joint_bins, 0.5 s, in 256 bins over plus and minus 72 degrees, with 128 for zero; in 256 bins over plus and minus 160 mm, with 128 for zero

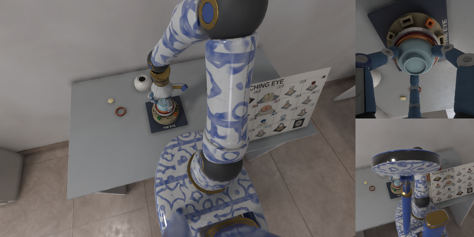R joints 8 23 26 127 -18 34 -101, 404 91 114, -1 0 -100, -67 74 1, 60, tips 0 -37 146, 34 19 146, -33 19 146. Torso joints 579. Base. Head -15 64. Camera 0 135 762, 42 -11 -90, -26 -97 0

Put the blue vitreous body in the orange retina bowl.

128 128 128 128 128 128 128 116 128 116 131 143 137 132 113 137 132 128 128 128 128 128 128
